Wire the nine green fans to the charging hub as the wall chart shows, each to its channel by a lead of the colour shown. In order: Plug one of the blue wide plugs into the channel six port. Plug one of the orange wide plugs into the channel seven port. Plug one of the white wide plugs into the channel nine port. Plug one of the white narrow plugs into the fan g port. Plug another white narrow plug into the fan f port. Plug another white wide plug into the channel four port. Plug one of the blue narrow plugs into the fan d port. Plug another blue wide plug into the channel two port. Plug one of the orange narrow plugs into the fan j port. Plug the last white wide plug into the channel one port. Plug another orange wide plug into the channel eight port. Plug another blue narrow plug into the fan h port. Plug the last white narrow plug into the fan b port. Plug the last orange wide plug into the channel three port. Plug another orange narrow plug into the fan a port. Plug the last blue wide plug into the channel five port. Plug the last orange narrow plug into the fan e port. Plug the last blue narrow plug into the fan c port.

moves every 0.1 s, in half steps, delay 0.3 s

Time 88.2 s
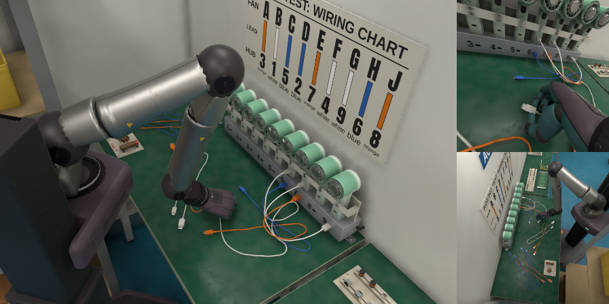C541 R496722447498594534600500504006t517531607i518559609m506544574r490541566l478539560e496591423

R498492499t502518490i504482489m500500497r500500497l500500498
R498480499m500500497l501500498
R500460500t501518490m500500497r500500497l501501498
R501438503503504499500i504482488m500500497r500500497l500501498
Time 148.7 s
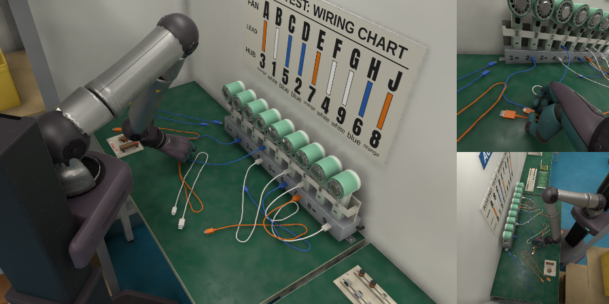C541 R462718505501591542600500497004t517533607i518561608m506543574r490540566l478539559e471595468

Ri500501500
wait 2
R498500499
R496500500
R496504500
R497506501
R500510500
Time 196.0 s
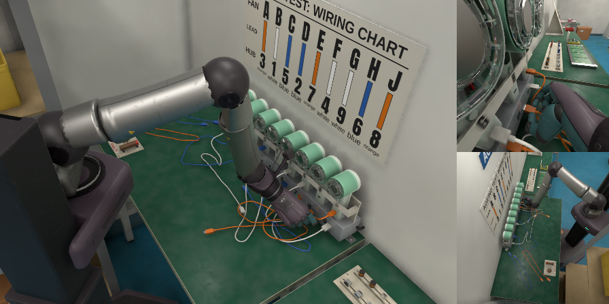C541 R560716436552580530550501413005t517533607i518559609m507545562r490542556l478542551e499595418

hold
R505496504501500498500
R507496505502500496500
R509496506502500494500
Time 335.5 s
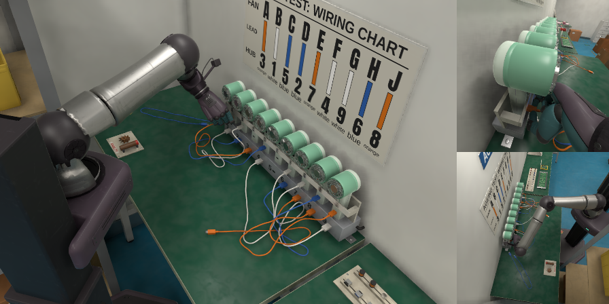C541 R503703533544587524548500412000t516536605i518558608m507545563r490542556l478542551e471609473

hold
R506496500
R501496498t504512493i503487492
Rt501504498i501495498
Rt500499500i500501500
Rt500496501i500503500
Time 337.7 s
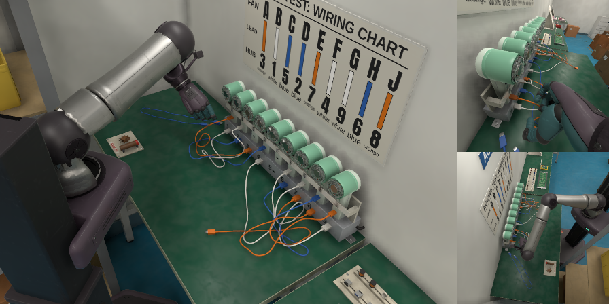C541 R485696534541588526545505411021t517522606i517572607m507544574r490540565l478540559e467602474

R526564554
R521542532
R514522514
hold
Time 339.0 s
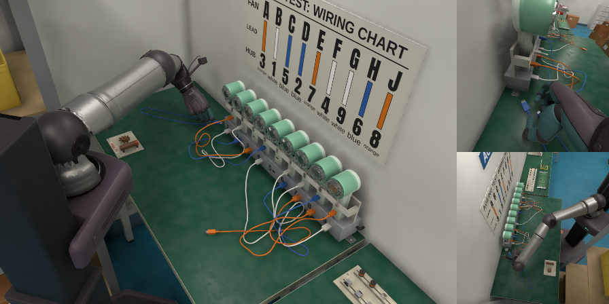C541 R486713553537589527542510410021t517522606i517572607m507544574r490540566l478540559e454627485

R505522498
hold
R501502498
hold
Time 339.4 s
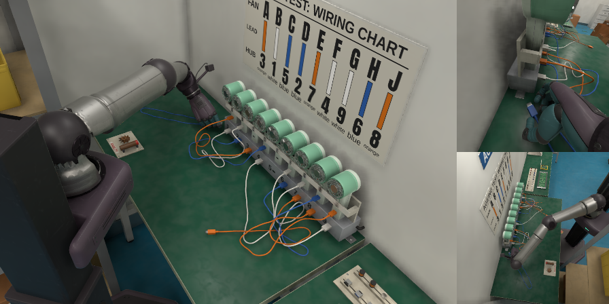C541 R492720553537589528541511410021t517522606i517572607m507544574r490540566l478540559e454633484

hold
Rt500505501i500496501
hold
R499502497t500504500i500496500
Rt500502499i500497500
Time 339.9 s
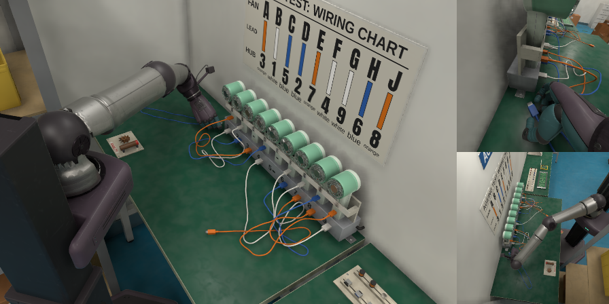C541 R492721553537589528541511410021t517522606i517571607m507544574r490540566l478540559e453634484

R498502499
Rt500498500i500500501
Rt500504498i501494498m500500498r500500498l501500499
Rt501511496i502488495m500500497r500500497l501500497
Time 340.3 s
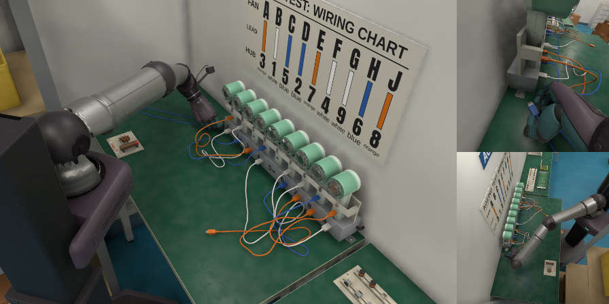C541 R492721553537589528541511410014t517527606i517567607m507544574r490540566l478540559e453634484

R501502498500498500500t502517493i503483492m500500497r500500497
R501500498497496497500t501512496i502489496m500500497r500500497
Rt501508498i501493498m500500497r500500497l501500498
Rt501505499i501495499m500500497l500500498
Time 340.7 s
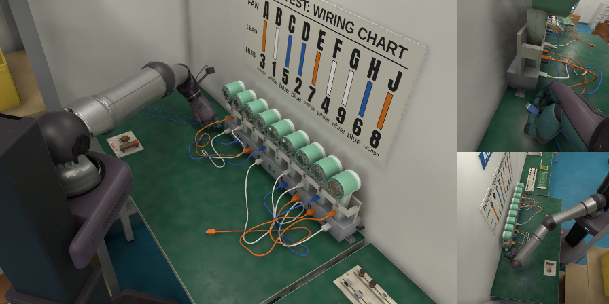C541 R492722553537589528541511410006t517532604i518560605m507544572r490540564l479540558e453634485

R501502498498498499500t501507497i501493497m500500497r500500497l500500498
Rt501508496i502492496m500500497l500500498
Rt501510495i502490495m500500497r500501497l500501498
Rt501511494i502488494m500500497l500501498
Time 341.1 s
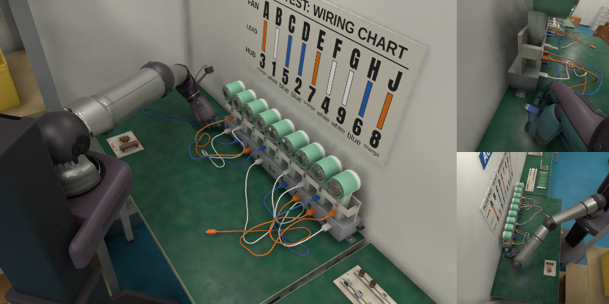C541 R492721553538588527543509410005t518533605i518560606m507544569r490540561l479540555e452634485

Rt501513493i502487493m500500497r500501498l500501498
Rm500501498r500501498l500501498
Rt501516492i503484492
R498498495m500501499r499501499
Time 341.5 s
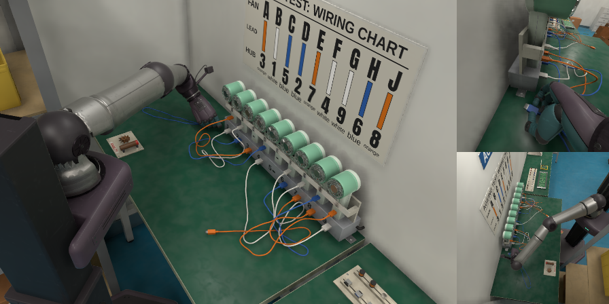C541 R492721553538589527544509410004t518533605i518561606m507544565r490541558l478541553e452635485

R495488491
R483474484
R468458472501498498500t502514492i502486491r500501499
R454446460502496496500t502510495i501490494l500501499
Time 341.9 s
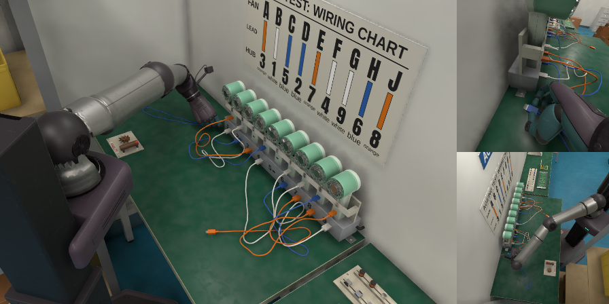C541 R492721553538589527544509410004t518533606i520560607m507545563r490542556l478541551e452634485

R444440447502496496500t502506497i501493496m500500499r500501499
R439440437502496496500t501508495i502491495
R440442426502496496500t501510494i502490494
R444452410502494496500t501512493i502488493m500500501l501499501e535418467
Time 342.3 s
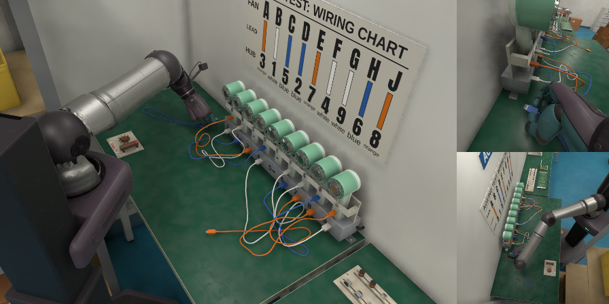C541 R486715549539588528545509411005t518533606i518560608m507545563r490543556l478542550e457625483

R452460394502494494500t501514492i502486492e537426461
R461470383502494494500t501515491i502485491
R471476376502494494500t501516491i502484490
R485480373500494494500t502518490i501483489
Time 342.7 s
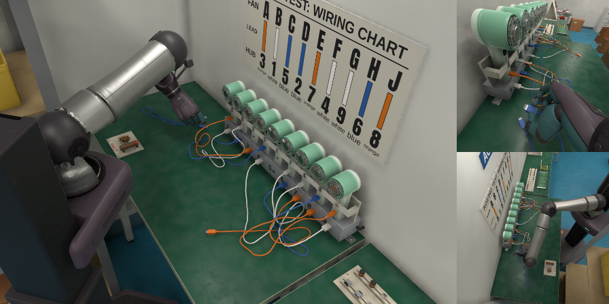C541 R477706537540587530548509413005t518533606i519560607m507545562r490543555l478542551e463610479

R503486370500494494500
R523490373502494496500
R543494377502494496500e545458438
R558498383
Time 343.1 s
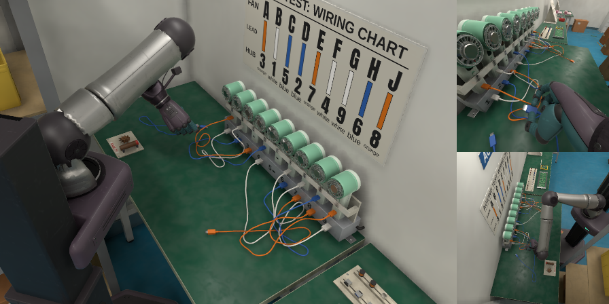C541 R472702517542585533552508415004t518533606i519559608m507545563r490543555l478542551e469599472

R566500386502496496500t501514492i503487493m500500499
R569502390502496496500t500510495i502491496l500501499
R571502389502496496500t500509496i500492496
R573502389502496496500
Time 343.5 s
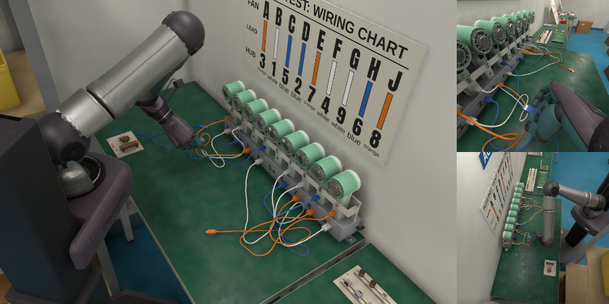C541 R479701498543583535555508417004t518533607i518559608m507545563r490543555l478542551e475591462

R573502389502496496500e536476426
R576504397502496496500e534480427
R583508408502496496500e533488429
R590514433502496496500e529496440
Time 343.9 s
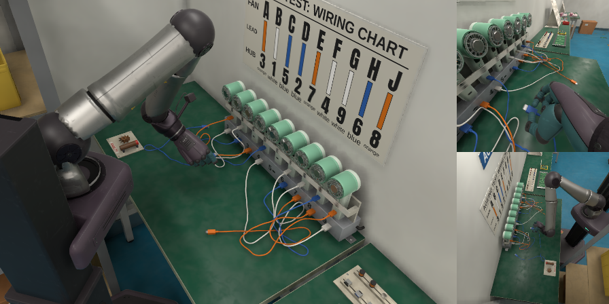C541 R491702480543582538557507418004t517533607i518559608m507545562r490543555l478543550e481585451

R596522466502496496500e526508457
R597528496502496496500e523520475
R591534515t502510494i502491495m500500501l500499501e522530489
R581536524501498498500t502512493i502490494e520538498
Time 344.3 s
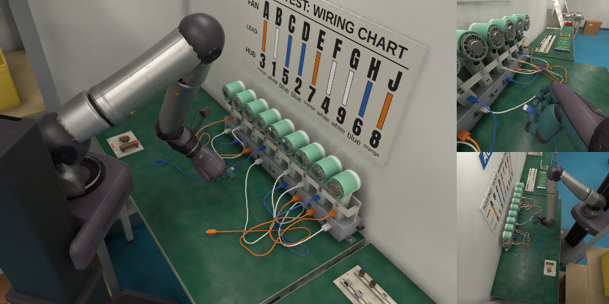C541 R504704466544581539559507420005t517533607i518559608m507545562r490543555l478543550e486583439

R567540525t502514492i503488493
R552540526t502516491i503487492
R540540523t501517490i502485491
R527532518t502519489i499484489
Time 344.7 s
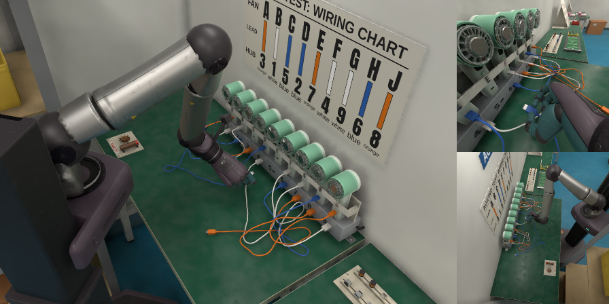C541 R519709468544580540560507421005t518533607i518559608m507545563r490543555l478542551e490587436

R516520509t501509495i498493497
Rt502511494i501490495
R495494496t501499503i500499503m499499511r500497511l501497509
Rt501501503
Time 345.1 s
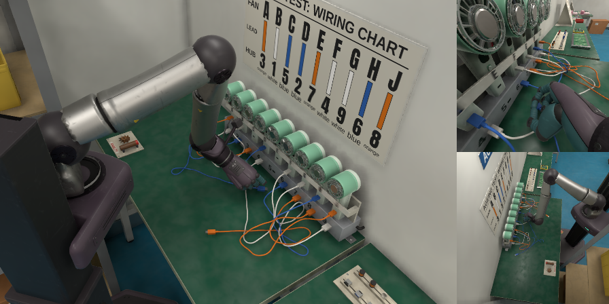C541 R526716472544580540560507421000t517541603i520552604m507545563r490543555l478542551e492594438

R494494498t501500502i500501502
Rt501507496i501494496m500500502r500500501l501501501
Rt502514491i502487492m500500497r500500497l501501497
R497498497499502502500t502514490i502487491m500500498r500500498l501500498
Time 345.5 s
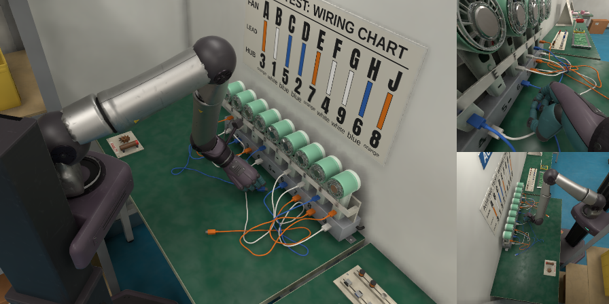C541 R526716472544580541561507421000t517540607i519552608m506544572r490540565l478539559e492594438

R490494492494510504500t501506496i501496496m500500499
R486490488489518506500t500492500i499510500m500500502r500500502l500500502
R478486485485524509500t500487501i498516501l500500502
R476484484485528511500t500487501i498516502m500500502r500500502
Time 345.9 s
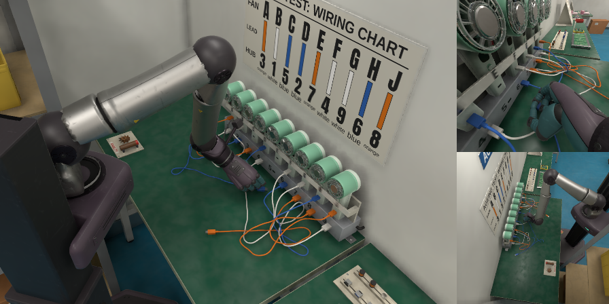C541 R526716472544580540560507420000t517541606i520551607m506544571r490540563l479539557e492594438

R474484483484528513500t500489502m500500502
R478488485485524511500t500494501
R486492488t499497500i499501500
R492496493494508504500
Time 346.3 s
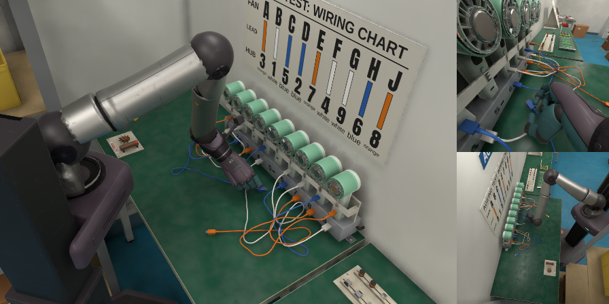C541 R523714469545585528549503413011t517530606i518567608m506544573r490540566l479539559e491593440

hold
hold
hold
R514510497500498500500t500499500i500501500
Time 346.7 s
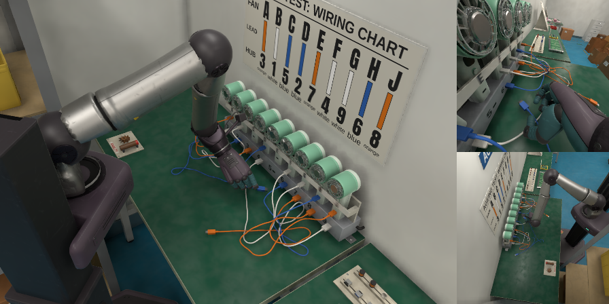C541 R521713467543588519541500409016t517526606i517569608m506544574r490540566l479539559e490592441

R531520493
R541532491499498502500
R541538491499498502500
R529538492499498502500
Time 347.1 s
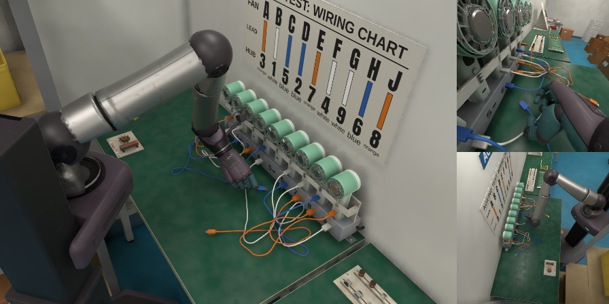C541 R522714467543588519541500409016t516525606i517569608m506544574r490540566l479539559e490592441

R515534495
R505522498
hold
hold
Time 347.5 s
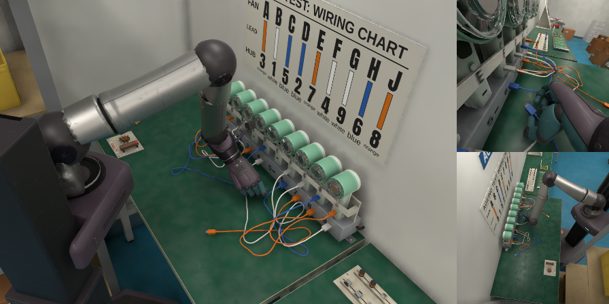C541 R528720466541589519542500409017t517525606i517570608m506544574r490540566l479539559e493597440

Rt501505500i501495500
R498502499
Ri501495500
Ri500495500
Ri500495500
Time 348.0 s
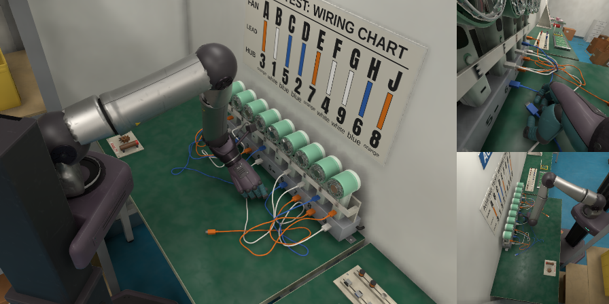C541 R528722466541589519542500409016t517525606i517569608m506544574r490540566l479539559e493599440

Rt500501500i500495500
Rt500503500i501495500
Rt500501500i500497500
Rt500506498i501494497m500500499r500500499l500500499
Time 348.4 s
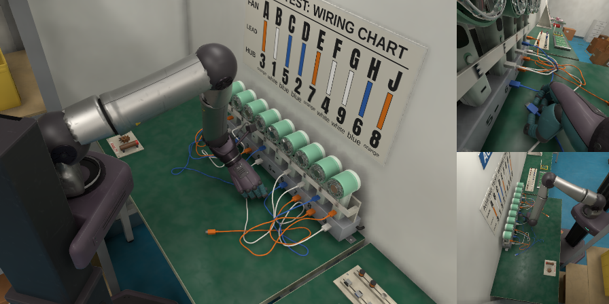C541 R528722466541589519542500409009t518530606i518563608m506544574r490540566l479539559e493599441

Rt501513494i502488493m500500497r500500497l500500498
Rt502518491i504484490l501500497
Rm500500497r500500497
Rt502517491i504483490m500500497r500500497l501501497
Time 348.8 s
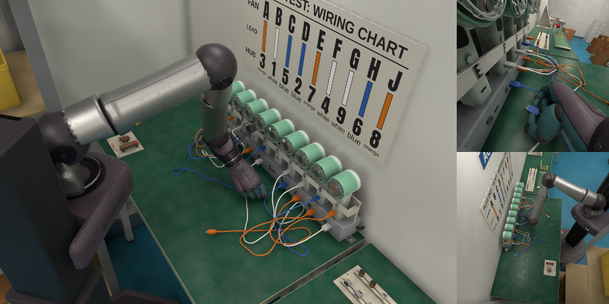C541 R528722466541589519542500409006t518531606i518559608m506543574r490540566l479539559e493599441

Rt502517491m500500497
Rt502518491m500500497r500500497l500500498
R498494499m500500497r500501497l500500498
R498484499501498498500
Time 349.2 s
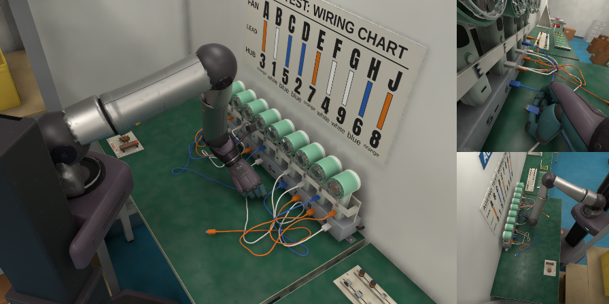C541 R528722466541589519542500409004t518533606i518559608m506544570r490540562l479539556e493599441

R496478505503494493500m500500497r500501498l500501498
R495476513503490486500t501513493i503486492m500500497r500501498l500501498
R492480520504488480500t501508496i502491495r500501498e490498520
R492486525505486478500m500501498l500501499
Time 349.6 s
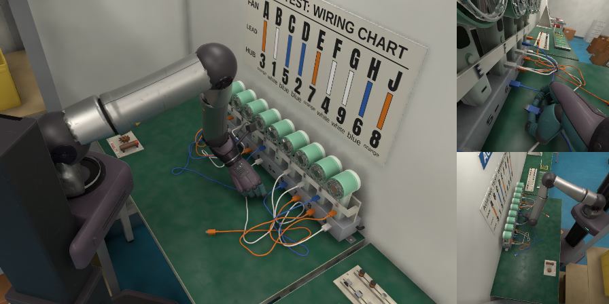C541 R528721466541589519542500409004t518533606i518559608m506544567r490540559l479540553e493599441

R492490525505486478500r499501499l500501499
R493490523506486479500m500501499
R493492517505490483500
hold
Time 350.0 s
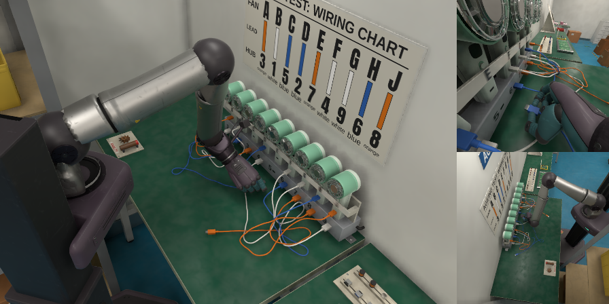C541 R528718469548585523547497412004t518533606i518559608m506544564r490541557l478541551e491598443

hold
hold
hold
hold
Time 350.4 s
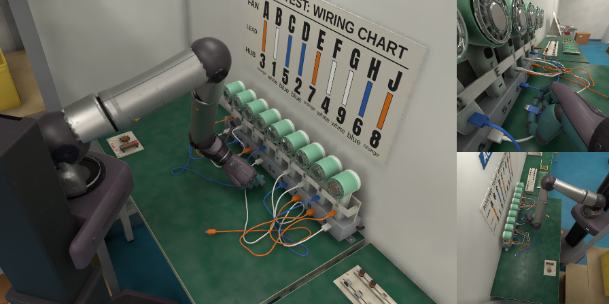C541 R527717473554579529553494415004t518533606i519559608m506545563r490542556l478542551e490599447

hold
hold
R498498499
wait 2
R510498506498496499500
R523500513497492497500
R536500519497490497500
R537500520497492497500
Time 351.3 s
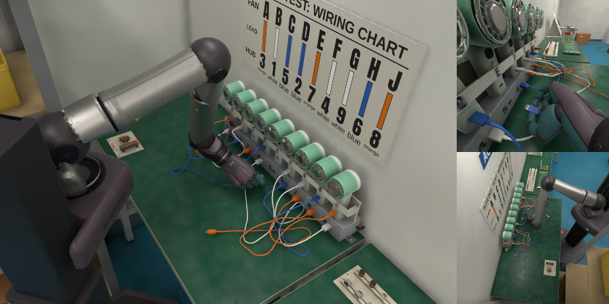C541 R527716473555579529553494415004t518533606i519559608m506545563r490542556l478542551e490599447

R532500517499494497500
R524500514
R515498510
R510496506
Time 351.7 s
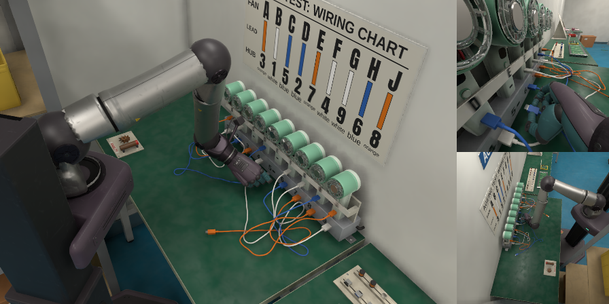C541 R532717476555578530557492418004t518533606i519559608m506545563r490542556l478542551e490600447

R506496502500504500500
R504496502502506501500
R504496502502508501500
R504494502502510501500
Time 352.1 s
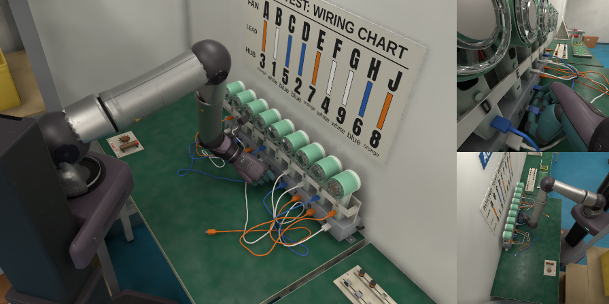C541 R535717478555578530557492419004t518533606i519559608m506545563r490542556l478542551e490601448

R506494502502510501500t501510495i502489494r500501500
R503494503504510502500t501512494i502487493
Rt502514493i502486492
Rt503515492i503484491
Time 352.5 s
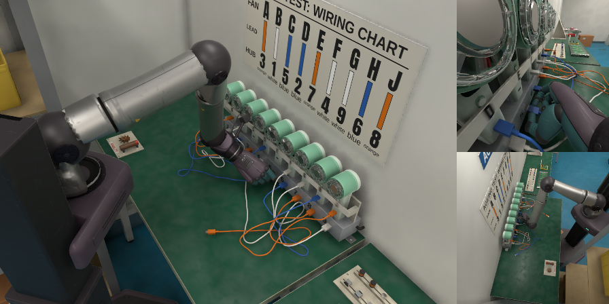C541 R536716478556578528554493416004t517533606i519559608m506545563r490542556l478542551e490601448

Rt503517491i503482489
Rt503517490i500482488
hold
hold
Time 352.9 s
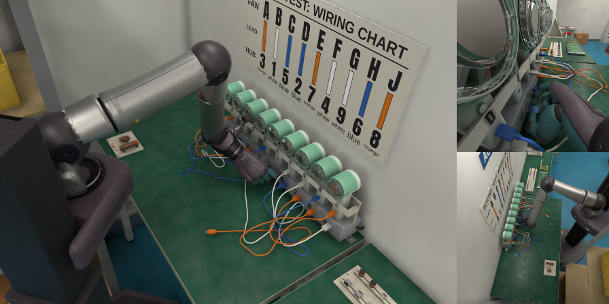C541 R536716478556578527550494414004t516534606i521559609m506545563r490543556l478542551e490601448

R504498502
R506498502501500498500
R507498503
R509498506
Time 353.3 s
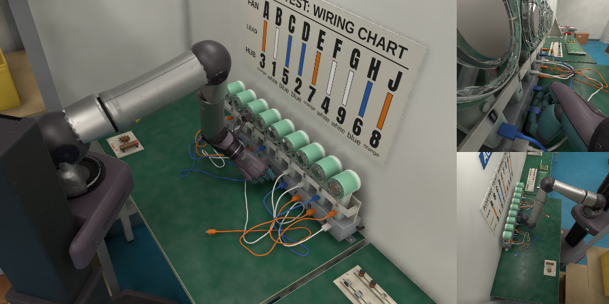C541 R536716478556578528551494414004t516533606i518559609m506545563r490543556l478542551e490601448

R510498506501500498500
R510496506
R512496507502500496500
R513496510
